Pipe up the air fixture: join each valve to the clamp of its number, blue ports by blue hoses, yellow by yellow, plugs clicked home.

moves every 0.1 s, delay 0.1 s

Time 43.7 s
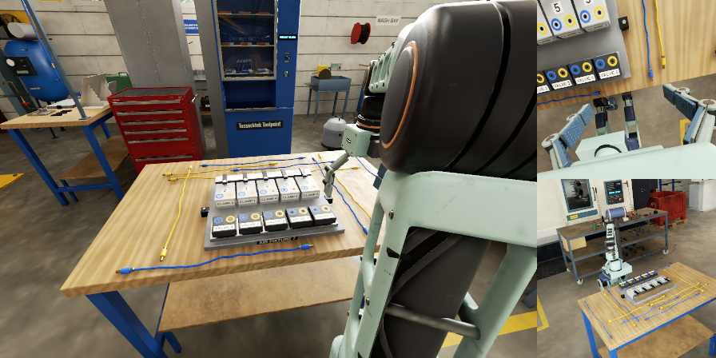C534 R558586361499600500598501519138e530507279 E488533

hold
R500498500
R500493500e500493500
R500487500e500485500
R500481500e500480500
R500476500e500479500
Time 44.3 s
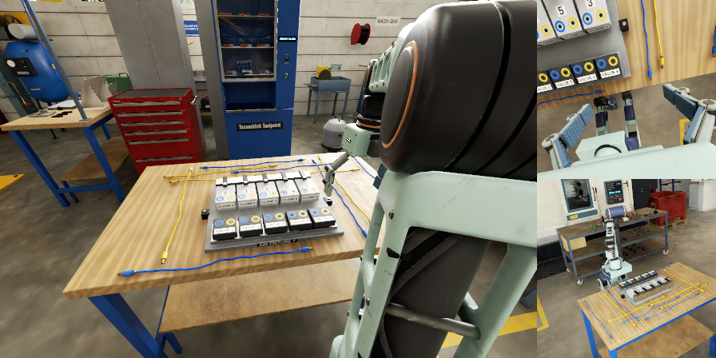C534 R558585361499600500598501519138e530508279 E488533

R500473500e500479499
R500476500e500479500
R500479500e500479500
R500480500e500479500
R500480500e500479500
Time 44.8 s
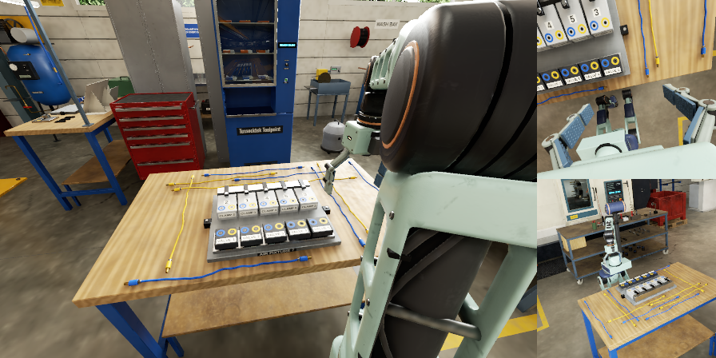C534 R558584361499600500598501519138e530507279 E488533

R500480500e500480500
R500481500e500480500
R500480500e500479500
R500480500e500479500
R500479500e500479500
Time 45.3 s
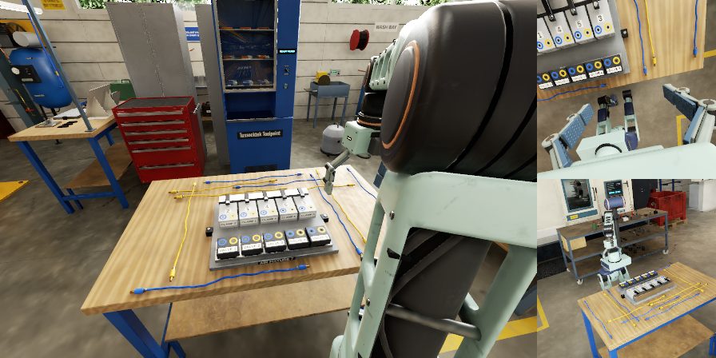C534 R558584361499600500598501519138e530507279 E488533

R500481500e500479500
R500485500e500479501
R500492500e500486501
R500498500
hold
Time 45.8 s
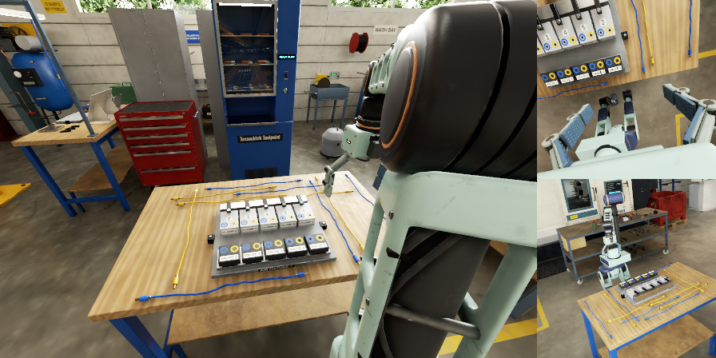C534 R558586361499600500598501519138e530507279 E488533

hold
hold
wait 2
B500497500
B501493500
B502489499
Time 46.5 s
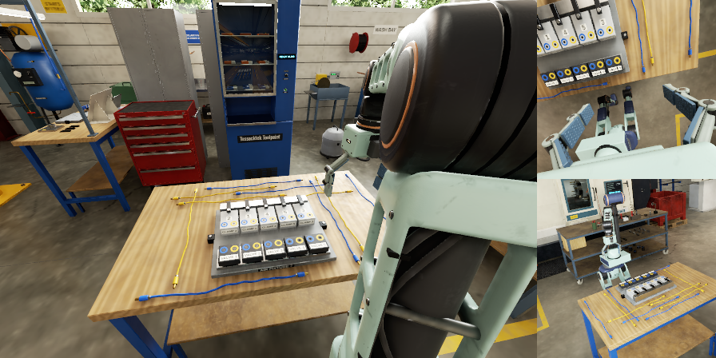C534 R558586361499600500598501519138e531507279 E488533

B502486499
B503483499
B503479499
B504476499
B504474499
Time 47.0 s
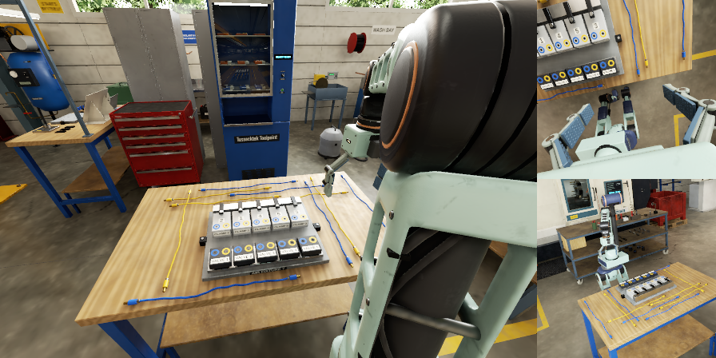C534 R558586361499600500598501519138e530507279 E488533

B505471499
B505468498
B505466498
B505465498
B506464498
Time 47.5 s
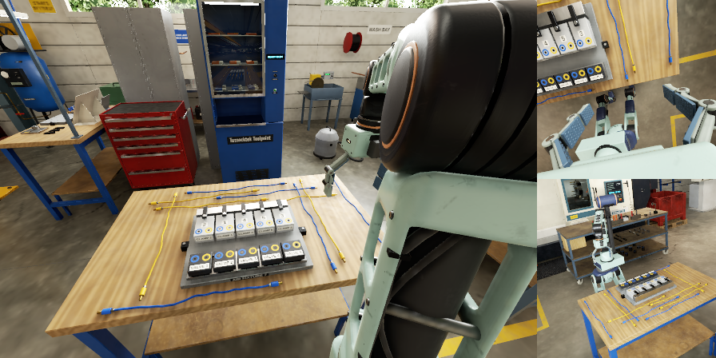C534 R558586361499600500598501519138e532507280 E488533

B506463498
B506462498
B506462498
B506462498
B506462498
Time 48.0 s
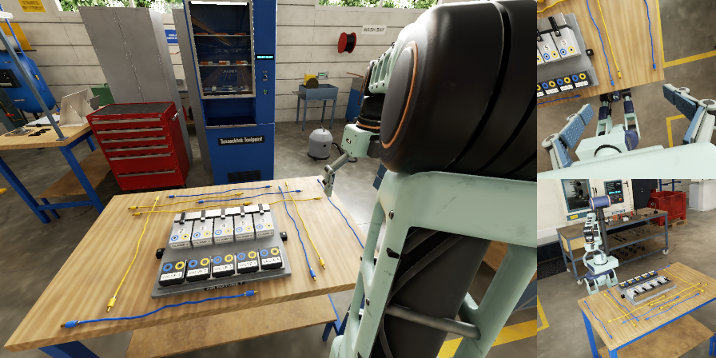C534 R558586361499600500598501519138e532507280 E488533

B506462498
B505464498
B505465499
B505467499
B505469498
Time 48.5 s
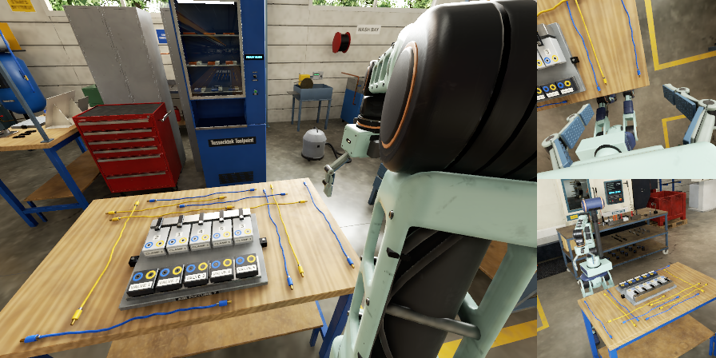C534 R558586361499600500598501519138e530507279 E488533

B505471498
B504474499
B504477499
B503480499
B503483499
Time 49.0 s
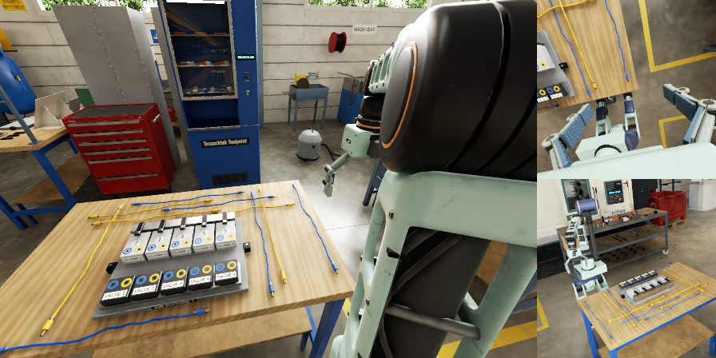C534 R558586361499600500598501519138e531507279 E488533

B502486499
B501490499
B501494500
hold
hold
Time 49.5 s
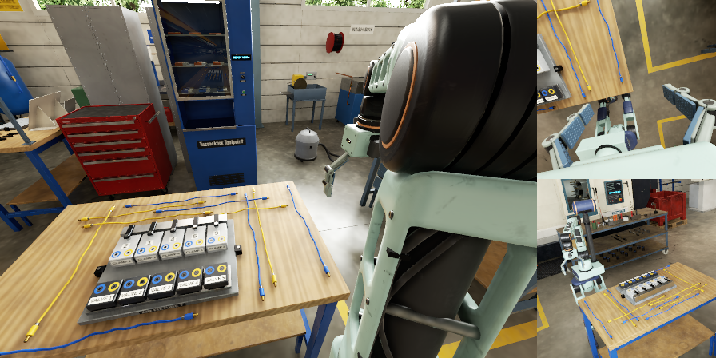C534 R558586361499600500598501519138e530507279 E488533

R500500500
hold
hold
hold
R492503497499499500460
R483506494496498499460
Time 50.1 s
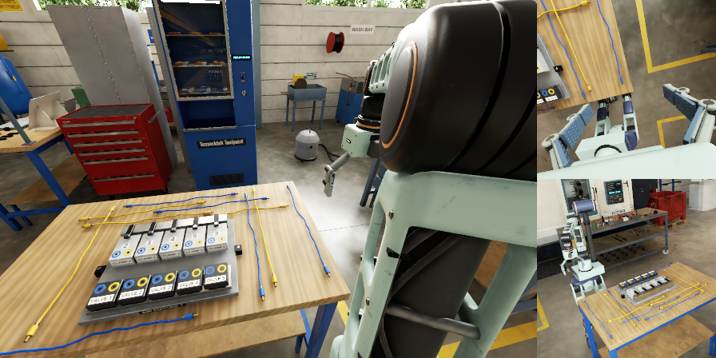C534 R558586361499600500598501519138e530507279 E488533

R469512490489495497460
R459519487482492495460
R453524484478490493460
R452525482478488492460
R452525480480486492460
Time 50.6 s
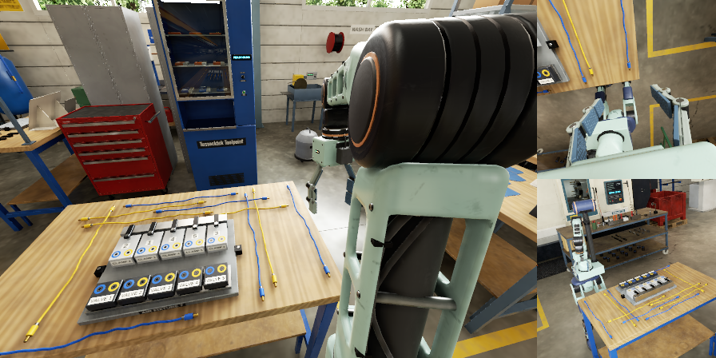C534 R538595354510596472594500533086e524510290 E488533

R454525481484486493465
R455524480487486494500
R454524478490487495500
R454524478492486495500
R454523478494486496500
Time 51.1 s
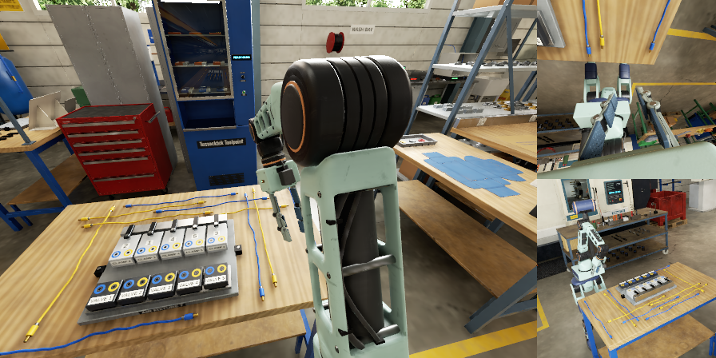C534 R513608343532583454582499557044e512516299 E488533

R454522478495486497500
R454522478496485497500
R453523479497484497500
R452523479498484498500
R453523480498484498500
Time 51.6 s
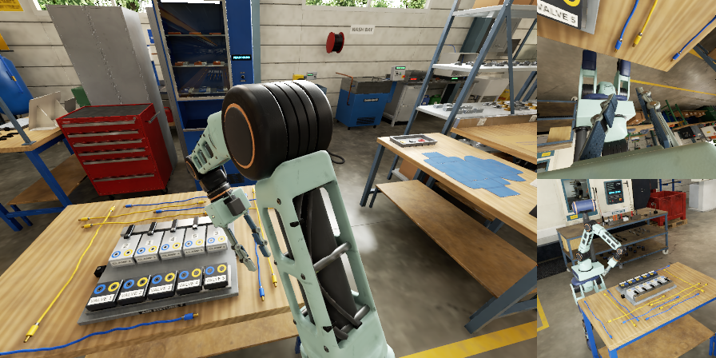C534 R490619332550576459564499577044e500520301 E488533

R453523480498484498500
R452523482498483498500
R452522483499482498500
R451523484499480497500
R452523486499479497500
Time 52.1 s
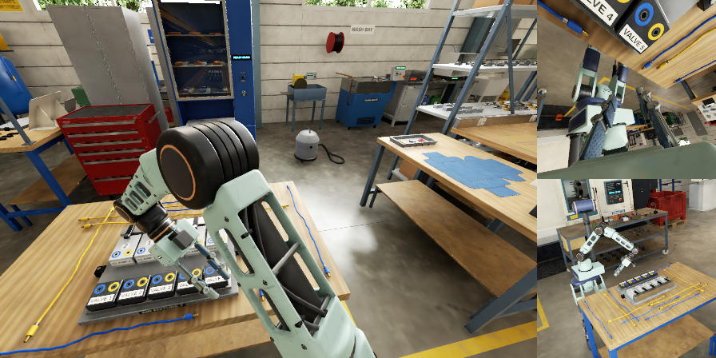C534 R461633321566572477533500595044e475535302 E488533

R452525488499479496500
R454526490500479496500
R459529492500481496500
R468528495500484496500
R481523498500490498500
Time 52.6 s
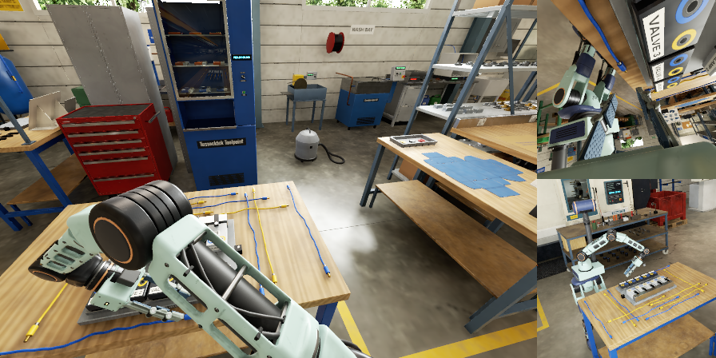C534 R439646316575566501498500600044e457552297 E488533

R492516500501495500500
R499508502
hold
hold
R500500500
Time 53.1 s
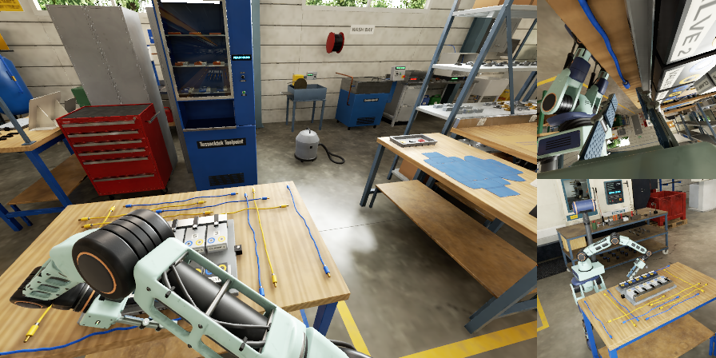C534 R433653316576564509488499599044e452560294 E488533

hold
hold
R502507500500498500481
R504513500500496500500
R504517500500496500500
R504516500500496500500
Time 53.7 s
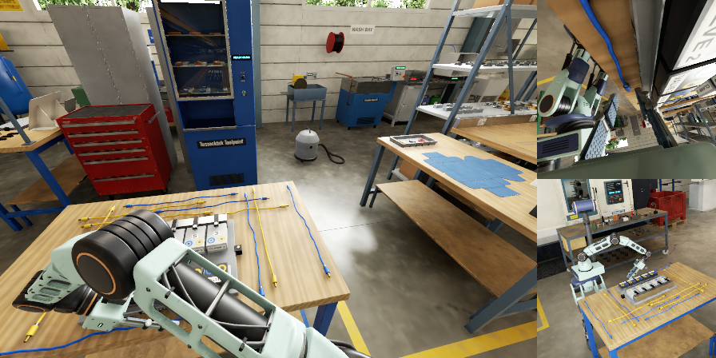C534 R434656315576564511486500599034e451561294 E488533

R503513500
R500509499
R499504500
R500502500
hold
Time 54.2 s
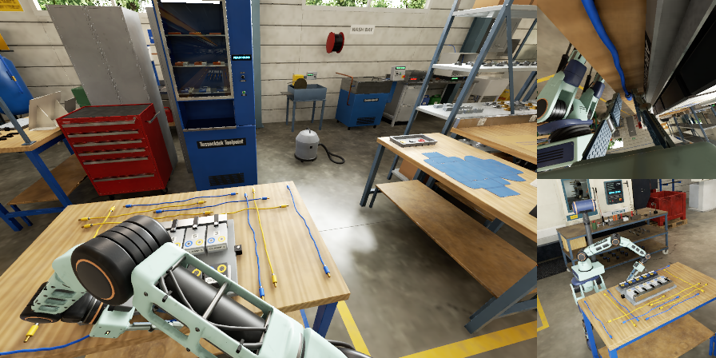C534 R435662315575564514482500598025e450563294 E488533

R500502500500500500486
hold
hold
hold
R502501501
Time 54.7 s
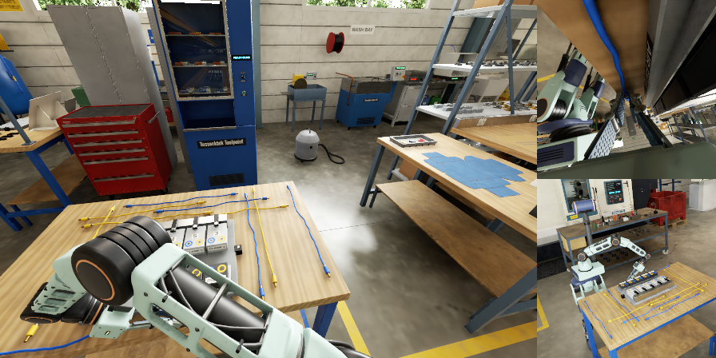C534 R435662315576564514482500598011e450563294 E488533

R505501502
R506501502500500500489
hold
R502501501
hold
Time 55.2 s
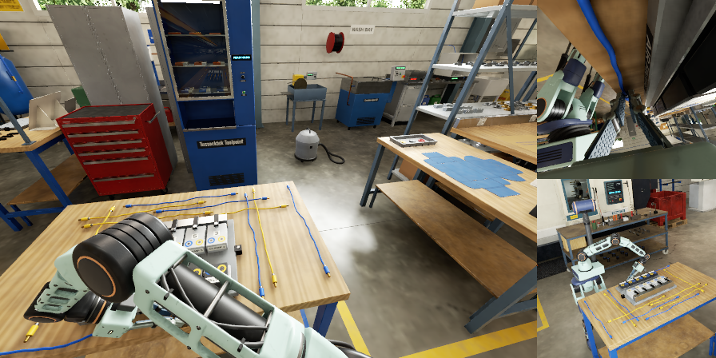C534 R437662316576564514482500598009e451562294 E488533

hold
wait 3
R500492500500500501500
R500482501500501503500
R498471505498503510500
R495465509496506519500
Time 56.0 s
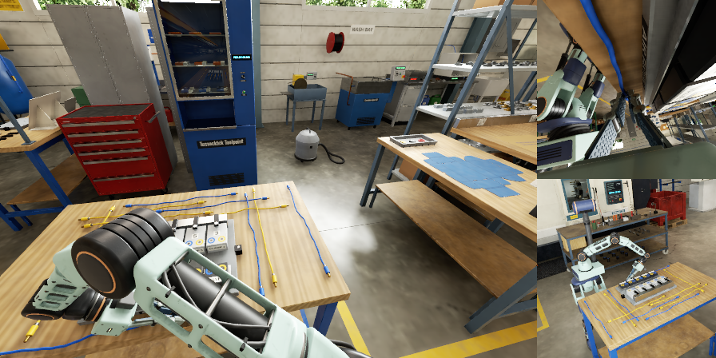C534 R437658316574565514482499598008e452558294 E488533

R493467513496508525500
R493473515497509527500
R491477518498509527500
R491479521498508527500
R489480528499508528500
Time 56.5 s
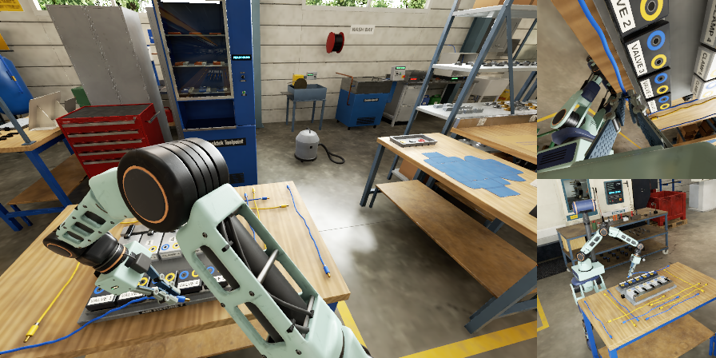C534 R433642324535594501498499600008e481528299 E488533

R487480535500509528500
R483481542501508528500
R480482547503508528500
R480484547504509528500
R481488544504510528500
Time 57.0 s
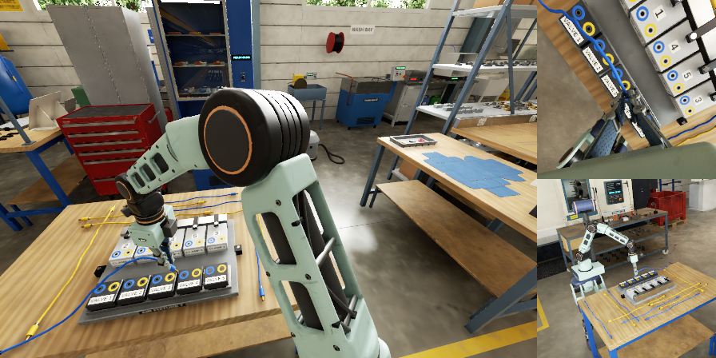C534 R425632343488599501513500599008e498521301 E488533

R481492541506510527500
R481498536507510526500
R481507528506508522500
R483514522505507517500
R488516512503504509500
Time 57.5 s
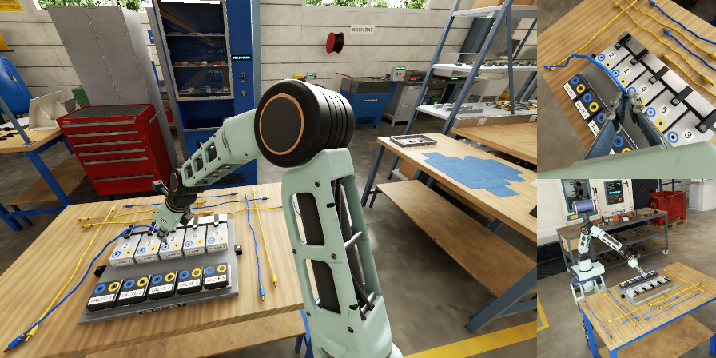C534 R415629364446582517530500595008e511522310 E488533

R494513502501501503500
R497508498
R499504499
hold
hold
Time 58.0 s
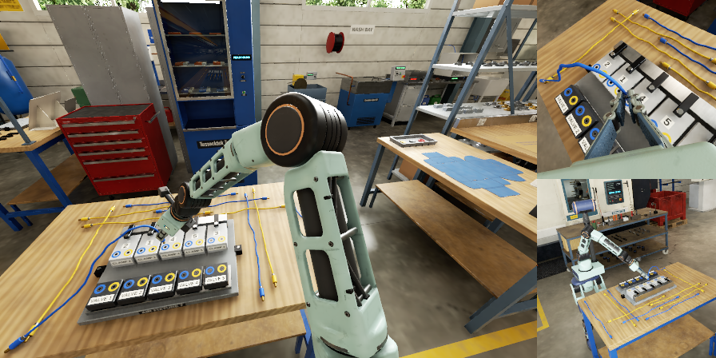C534 R412635367440577522534499594008e512526316 E488533

hold
R500504498
R500507498
R500508498
R500506499
R500505500
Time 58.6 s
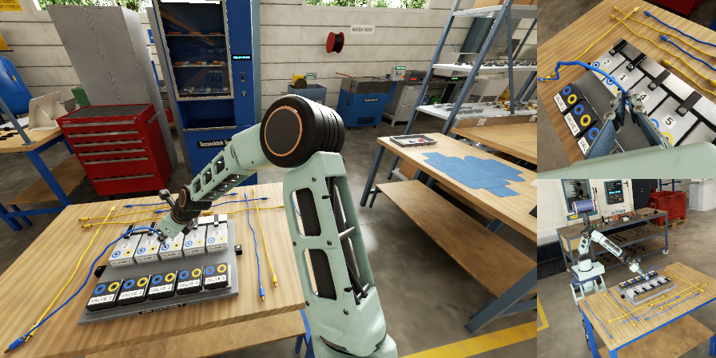C534 R412637366440577522534500594008e512527317 E488533

R500505500
R500505500
R500505500
R500504500
R501504500
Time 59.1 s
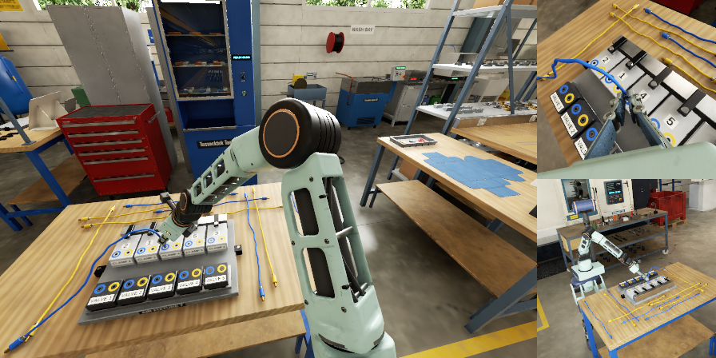C534 R412640367440577522534499594008e511529319 E488533

R501504500
R501504500499500500500
hold
hold
R500507500
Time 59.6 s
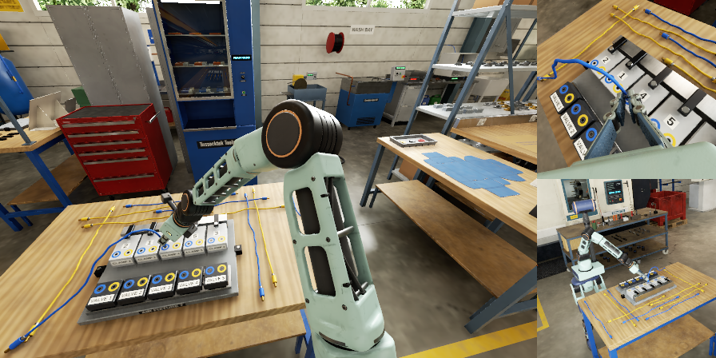C534 R412640367439576522533500594008e512529320 E488533

R500509500
R500510500
R500511500
R500513500
R500514500
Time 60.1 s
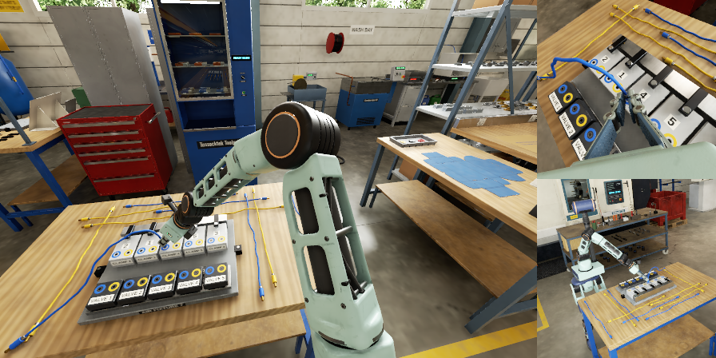C534 R411641367439576522534500594008e511530321 E488533

R501514500
hold
hold
hold
R500506500
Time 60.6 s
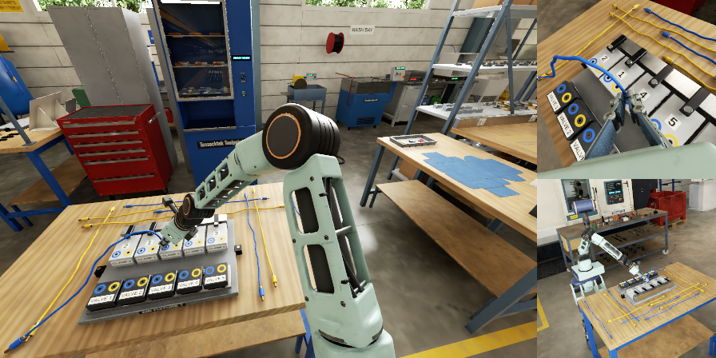C534 R412642367438576522533500594008e512531322 E488533

R500502500
R500500500
R501498500
hold
hold
